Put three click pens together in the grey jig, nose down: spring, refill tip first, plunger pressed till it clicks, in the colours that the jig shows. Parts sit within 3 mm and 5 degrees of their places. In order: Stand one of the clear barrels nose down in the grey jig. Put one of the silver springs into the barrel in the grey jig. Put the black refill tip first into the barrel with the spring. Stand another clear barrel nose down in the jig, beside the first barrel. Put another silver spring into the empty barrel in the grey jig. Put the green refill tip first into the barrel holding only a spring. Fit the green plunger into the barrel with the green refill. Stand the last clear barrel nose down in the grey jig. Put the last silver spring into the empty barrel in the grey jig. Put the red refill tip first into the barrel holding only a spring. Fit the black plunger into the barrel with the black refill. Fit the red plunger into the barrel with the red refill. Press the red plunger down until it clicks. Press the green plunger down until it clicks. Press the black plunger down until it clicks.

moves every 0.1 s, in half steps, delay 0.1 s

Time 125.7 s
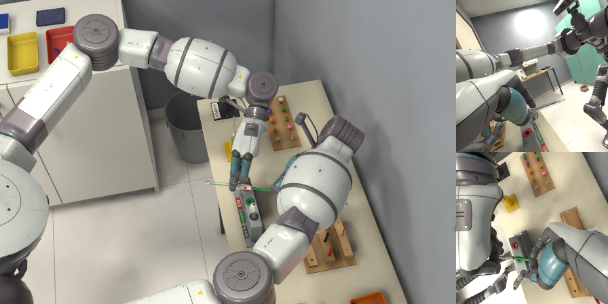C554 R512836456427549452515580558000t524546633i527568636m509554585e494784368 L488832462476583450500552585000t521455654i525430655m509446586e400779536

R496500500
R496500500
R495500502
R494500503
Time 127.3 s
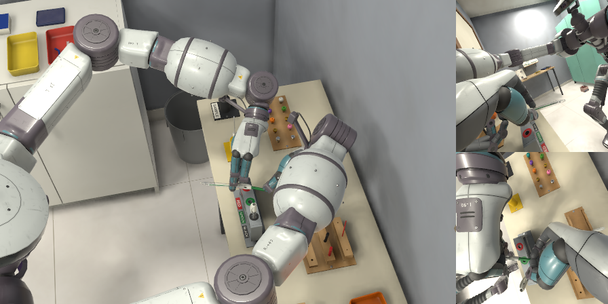C554 R508836457427549452515580558000t524546633i527568636m509554585e495784366 L488832462476583450500552585000t521455654i525430655m509446586e400779536

hold
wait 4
R500498500501500498500
hold
R500498500501498498500
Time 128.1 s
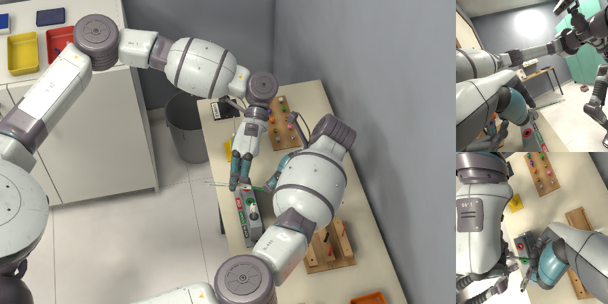C554 R508836457427549452516580558000t524546633i527568636m509554585e495784366 L488832462476583450500552585000t521455654i525430655m509446586e400779536

hold
R501500503499498497500
hold
R499498502499498497500
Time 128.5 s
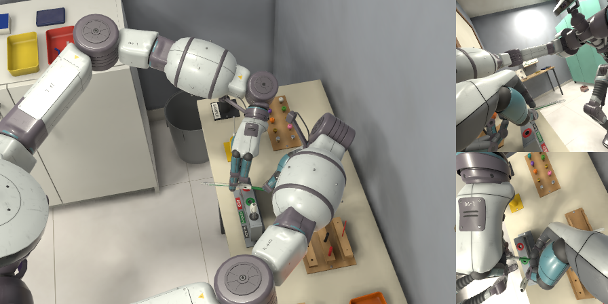C554 R508836457429550451516580558000t524546633i527568636m509554585e494784366 L488832462476583450500552585000t521455654i525430655m509446586e400779536

R500500500499498497500
R500500500499498497500
R500500500499498497500t500502500
R499498502499498497500
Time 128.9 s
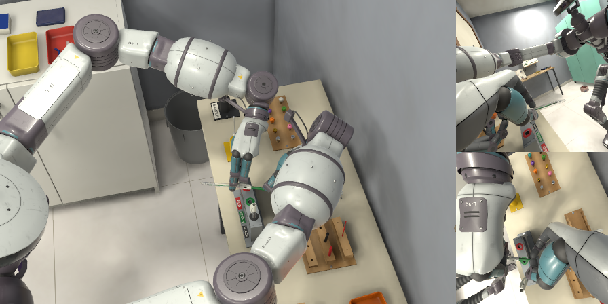C554 R508836457430551450517580558000t524546633i527568636m509554585e494783367 L488832462476583450500552585000t521455654i525430655m509446586e400779536

R499498502499498497500
R499500502499498497500
R500500500499498497500
R500500500501498498500m500500499
